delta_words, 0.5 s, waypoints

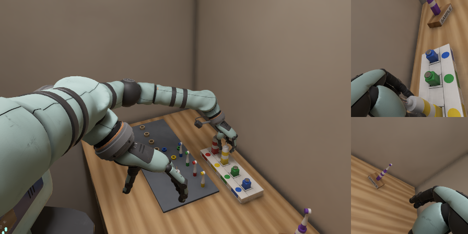R -44 381 350, 0 100 0, 99 0 -10, 81, tips 13 -10 103, 18 89 104, 3 90 105. L 183 687 837, -2 100 0, -90 -2 43, 17, tips 14 -18 104, 13 -59 105, 5 -37 55. Base. Camera 1586, -1 54 84, 100 2 0

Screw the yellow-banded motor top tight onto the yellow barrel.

R right 0 tipaway 0 L left 1 near 2 ccw 49 open 5t499503500i500496500m500500507 B500500500
